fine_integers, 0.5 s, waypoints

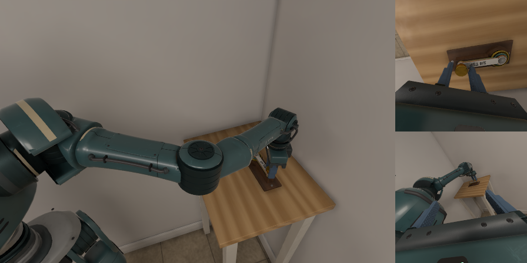R 288 -95 365, -1 99 -12, 94 -3 -33, 110. L 374 659 65, -1 -1 -100, -55 84 0, 37. Base. Camera 505 186 631, -53 55 -64, 77 64 -8
28825,-9526,36491,-14463,-10296,-9041,11000,37432,65893,6477,8944,-30024,117,3681,0,0,0

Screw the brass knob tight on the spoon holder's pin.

28817,-9517,36444,-14464,-10297,-9041,11000,37339,65921,6509,8692,-30095,124,1638,7,-7,1
